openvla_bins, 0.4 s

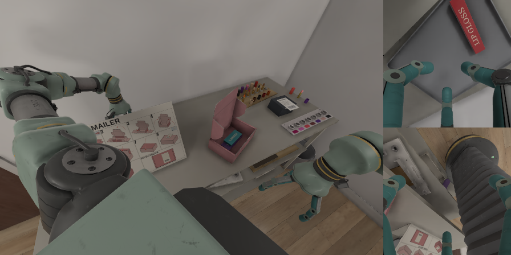R 302 213 476, -24 68 69, -57 48 -67, 135, tips 0 -75 146, 66 38 147, -66 37 147. L -354 -28 797, -1 66 75, -95 23 -21, 48, tips 0 32 146, 27 -16 147, -27 -16 147. Base. Head 42 47. Camera 669, 0 -68 -74

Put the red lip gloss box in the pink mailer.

128 128 128 128 128 128 242 128 128 128 128 128 128 128 128 128 95 161 124 125 123 121 86 128 128 128 128 128 128 128 128 128 128 128 128 128 128
